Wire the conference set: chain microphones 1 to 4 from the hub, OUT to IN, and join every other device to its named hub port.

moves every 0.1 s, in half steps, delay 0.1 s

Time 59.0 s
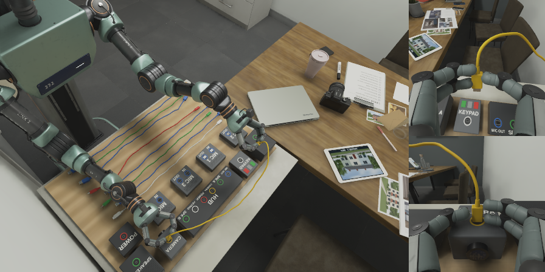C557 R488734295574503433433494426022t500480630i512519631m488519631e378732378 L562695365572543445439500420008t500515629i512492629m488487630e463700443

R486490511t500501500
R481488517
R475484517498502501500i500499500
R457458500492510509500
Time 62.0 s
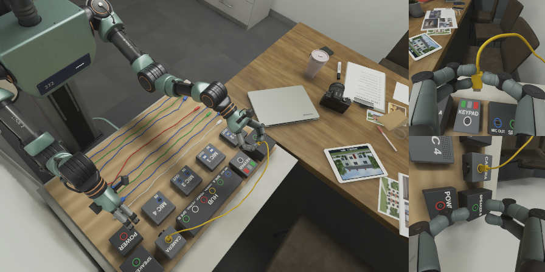C557 R459711302551577462562437453021t500481630i512519631m488519631e383720359 L562695365572543445439500420008t500515629i512492629m488487630e463700443

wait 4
B498501497
B492504484
B484509466
B477514453
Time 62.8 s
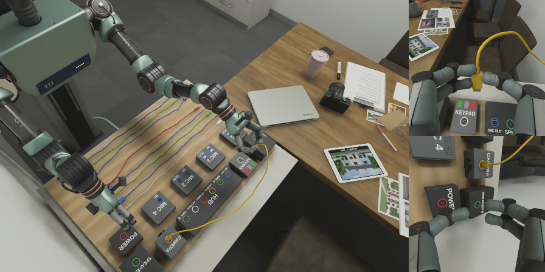C557 R454712300549578461561437452021t500481630i512519631m488519631e381720360 L559696361570544443437500422008t500515629i512492629m488487630e462700443

B475515451
B480511461
B489506477
hold
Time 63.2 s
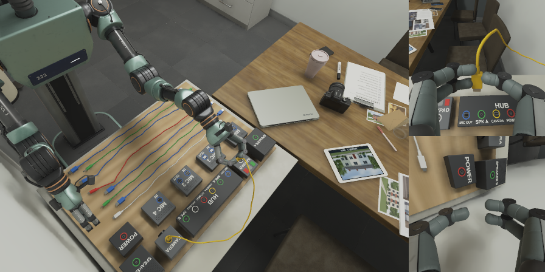C557 R429711301544577454554436445021t500481630i512519631m488519631e363720368 L541694347563543435428500431008t500515629i512492629m488487630e455700439

hold
hold
hold
hold
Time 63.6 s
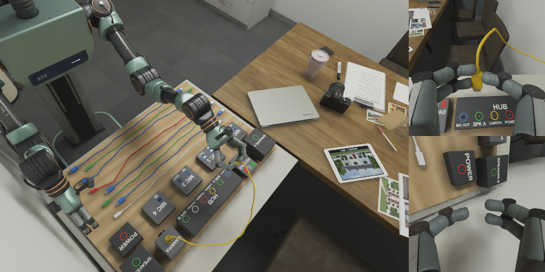C557 R430712299544578455554437444021t500481630i512519631m488519631e364720368 L542696346562544435428500431008t500515629i512492629m488487630e456700439

hold
hold
hold
hold
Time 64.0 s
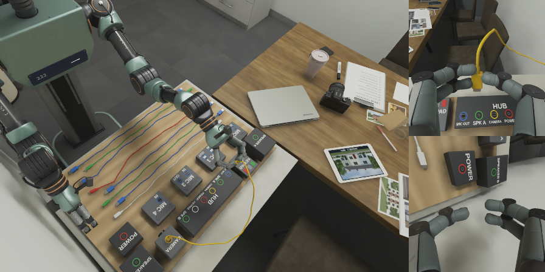C557 R430712300544578455554437444021t500481630i512519631m488519631e364720368 L542695346562543435428500431008t500515629i512492629m488487630e456700439

hold
hold
hold
hold
hold
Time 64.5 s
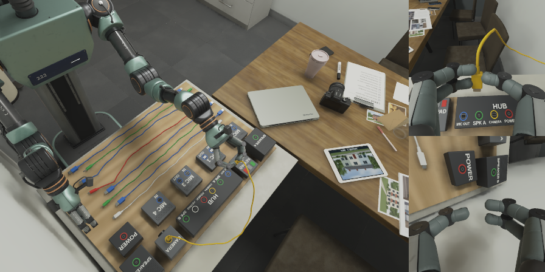C557 R430711300544577455554437444021t500481630i512519631m488519631e364720368 L542695346562543435428500431008t500515629i512492629m488487630e456700439

hold
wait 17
L490510482497514494500
L481524462493528487500
L474540461484536479500
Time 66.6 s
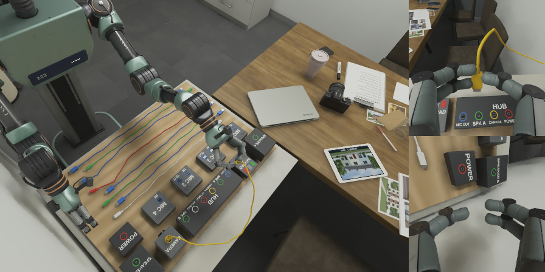C557 R430711300544577455554437444021t500481630i512519631m488519631e364720368 L541697343559541431424501435008t500515629i512492629m488487630e456701439

L472544471477534472500
L470550485468522470500
L470546494462510470500
L475540501468498478500
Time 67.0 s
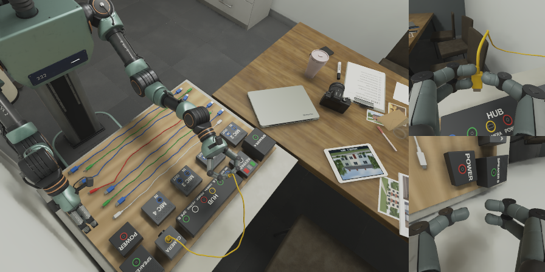C557 R430711300544577455554437444021t500481630i512519631m488519631e364720368 L535706337550517415413507450008t500515629i512492629m488487630e451713445

L483524503478490488500
L484520502483488492500
L483518500483488492500
L483524503483484495500
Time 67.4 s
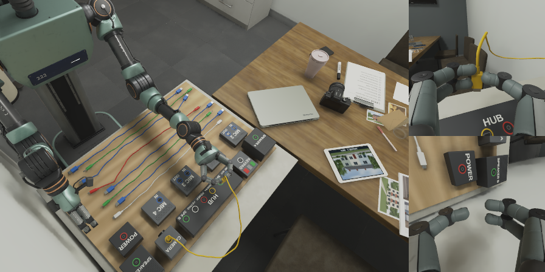C557 R430711300544577455554437444021t500481630i512519631m488519631e364720368 L532711337555500416417507445008t500515629i512492629m488487630e447717446

L482538508487476499500
L478550509492472503500
L478546509497474506500
L483540509504480510500
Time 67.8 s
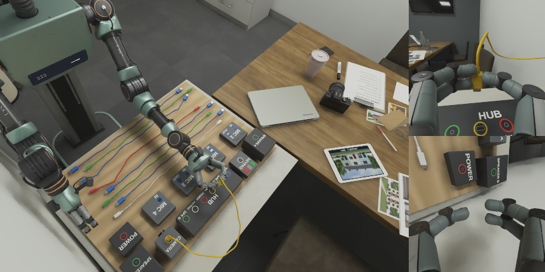C557 R430711300544577455554437444021t500481630i512519631m488519631e364720368 L530719338567492426426503433008t500515629i512492629m488487630e441720444

L489540509510486510500
L493542507512492508500
L494536506510496507500
L496518504
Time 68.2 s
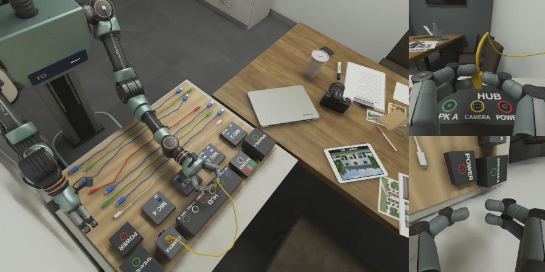C557 R430711300544577455554437444021t500481630i512519631m488519631e364720368 L527728339575500434434502425008t500515629i512492629m488487630e437721442

L497502503
hold
hold
hold
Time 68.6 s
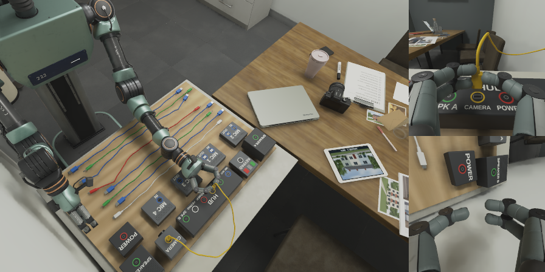C557 R430711300544577455554437444021t500481630i512519631m488519631e364720368 L527731339575503434434503425008t500515629i512492629m488487630e436721442

hold
hold
L497492506
hold
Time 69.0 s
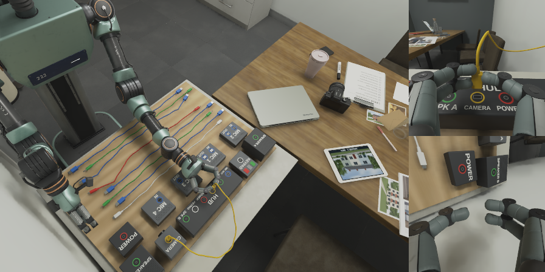C557 R430711300544577455554437444021t500481630i512519631m488519631e364720368 L527731339575503434434503425008t500515629i512492629m488487630e436721442

hold
hold
hold
hold
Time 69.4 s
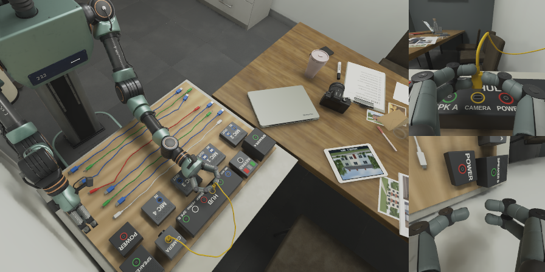C557 R430711300544577455554437444021t500481630i512519631m488519631e364720368 L527731340575503434434503425008t500515629i512492629m488487630e436721443

hold
hold
hold
hold
hold
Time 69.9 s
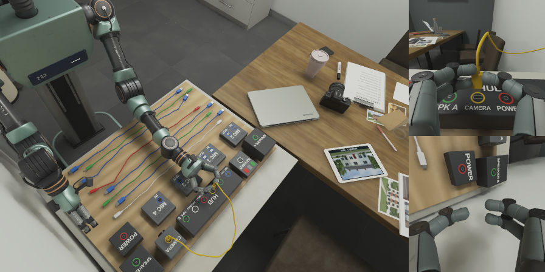C557 R430711300544577455554437444021t500481630i512519631m488519631e364720368 L527731340575503434434503425008t500515629i512492629m488487630e436721443

hold
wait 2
L499506501t500483490i500512493m500515493
L499514501t500482489i500513492m500515492
L499514501i500514492m500516491
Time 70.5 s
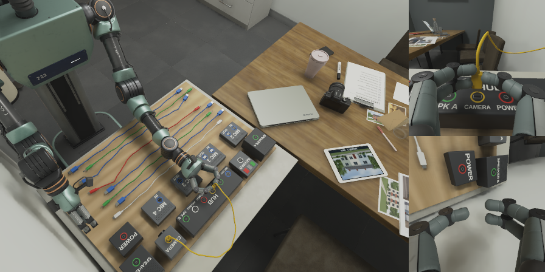C557 R430711300544577455554437444021t500481630i512519631m488519631e364720368 L527733339575503434434503425008t500514629i512492629m488487630e437721442

L497506503t500482488m500517491
L497502503
L497504503500502500500
L497506503
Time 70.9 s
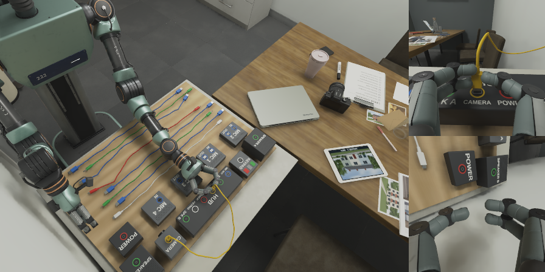C557 R430711300544577455554437444021t500481630i512519631m488519631e364720368 L527734339575503434434503425008t500514629i512492630m488487631e437720442

L499508504
hold
hold
hold
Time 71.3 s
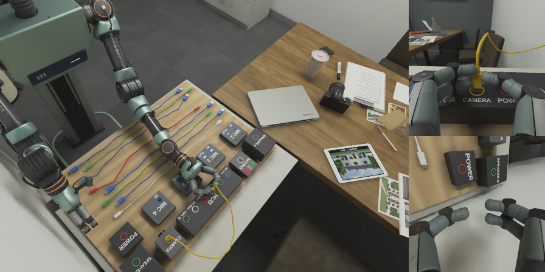C557 R430711300544577455554437444021t500481630i512519631m488519631e364720368 L527735339575502433433503426008t500514629i512492630m488487631e437720442

L499510504
L497518506500498503500
L497524506
L497528506503498506500
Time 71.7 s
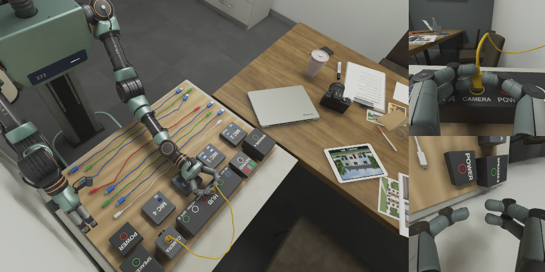C557 R430711300544577455554437444021t500481630i512519631m488519631e364720368 L527736339575502434434502425008t500514629i512492630m488487631e438720442

L497532506506500506500
L496532507
L496534507
hold
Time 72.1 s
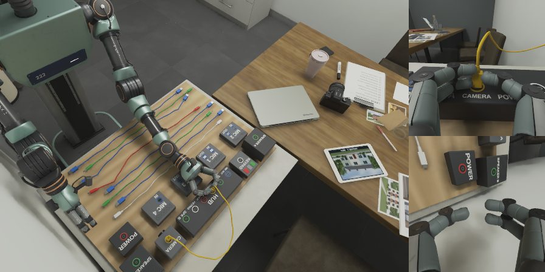C557 R429711300544577455554437445021t500481630i512519631m488519631e364720368 L527737339575504434434502425007t500514629i512492630m488487631e438719441

hold
L497526506
L497516506501500501500
L497508506499500499500
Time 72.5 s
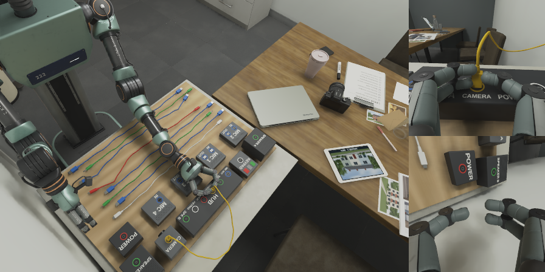C557 R429711300544577455554437444021t500481630i512519631m488519631e364720368 L527737339575504434434502425007t500514629i512492630m488487631e438718441

L499502504i500514492
L499498504499500499500t500486491i500509494m500512493
Lt500497497i500498499m500502498
Lt500504500i500490501m500495500
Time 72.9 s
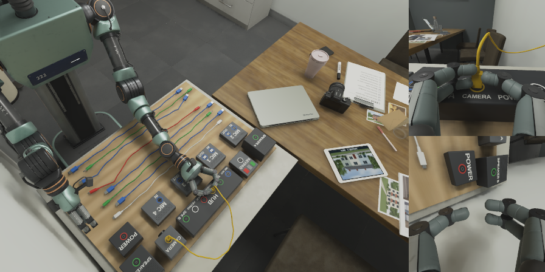C557 R430711300544577455554437444021t500481630i512519631m488519631e364720368 L527737339575503434434502425008t500515629i512492629m488487631e438719442

Lt500505500i500489501m500494500
Lt500505500i500489501m500494500
L497494506t500503500i500495500m500497500
L493492510t500501500i500499500m500498500
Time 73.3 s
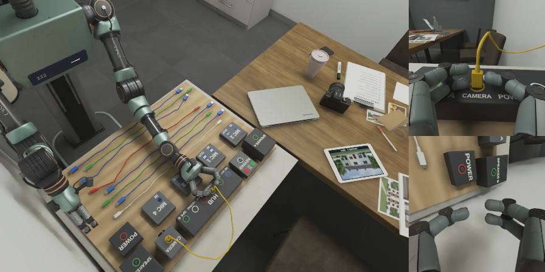C557 R430711300544577455554437444021t500481630i512519631m488519631e364720368 L527737339576503435434502424022t500520629i512480630m488481630e437720442

L488490513i500501500
L482488516
R500500503 L477484525498502496500m500501500
R505510513504500501500 L480460547500502480500
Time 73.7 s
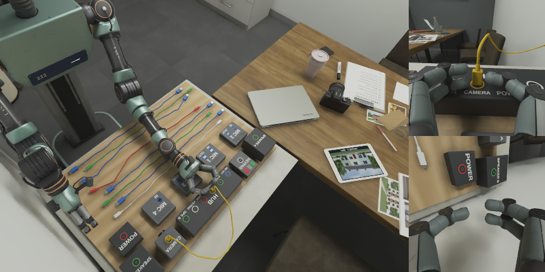C557 R430711300544577455554437444021t500481630i512519631m488519631e364720368 L525736341575502434434502425022t500520629i512481630m488481631e435723444

R509520522506498503500 L487438568505504463500
R515528531509498505500 L499438582517512450500
R518532531510498507500 L506456578530520448500t500498500i500502500m500502500
R518534531514498508500t500504498i500496498m500496498 L512472569541528451500t500496498i500503499m500503499
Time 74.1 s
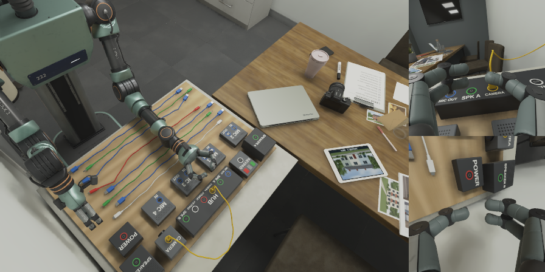C557 R432716304542581459556441442021t500481630i512519631m488519631e365721371 L523726354570489429433526430021t500520629i512481630m488482630e429732454

R518536531516498512500t500502500i500498500m500498500 L511478558544532457500t500498500i500502500m500501500
R518536531516500515500t500505497i500495498m500495498 L510484551550534462500t500495498i500504499m500504498
R516536529516500518500t500499501i500501501m500501501 L507486545550534468500t500501501i500499501m500500501
R513534527517500519500t500504498i500496499m500496499 L510488542554534472500t500496499i500504499m500504499
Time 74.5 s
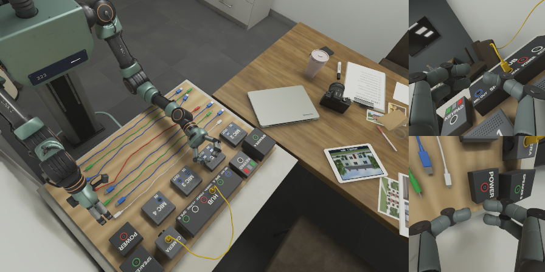C557 R436724310535588468561453437014t500484628i512515630m488515629e369720374 L525723365549497413434564460014t500516628i512484630m488485629e438736470

R513532524516500521500t500498502i500501501m500501501 L508490541557534475500t500502501i500499501m500499501
R513532521515498522500 L510492542560532480500
R510530518515498522500 L510494548562528484500m500498501
R507528515512498522500 L511496555565524490500t500501501
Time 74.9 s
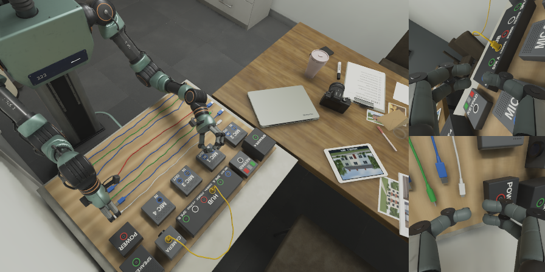C557 R439732315521596479568470433015t500483629i512516630m488516630e375715375 L526723374531528409442581505015t500517629i512484630m488485630e452732479

R507526513510500521500 L513498565569518491500
R506522511508500518500 L515502575569510497500
R503520508506498517500 L518508586572504500500
R504518507506498514500 L518518594572496505500
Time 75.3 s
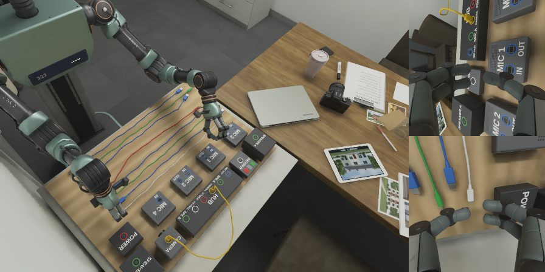C557 R440737318507599486571485432016t500483630i512516630m488516630e379709374 L529724388524566429448571548017t500518630i512484631m488484631e462723478

R503516506506498514500 L518524603571490510500
R502514504505498513500 L518534608570482514500
R499512504503498511500 L520544607567478517500
R497510503503498508500 L516550596561476517500
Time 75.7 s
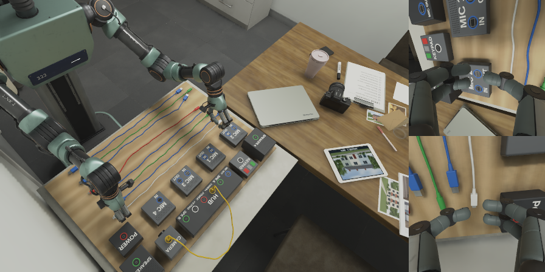C557 R441741319497599489574495432016t500483630i512516630m488516630e382705373 L534730410522593469439537570017t500518630i512484631m488484631e468716473

R499510501502498507500 L512552578553478517500
R500510500500498506500 L507550551540482516500
R499508501500498506500 L504544531530488515500
L500524514517494508500
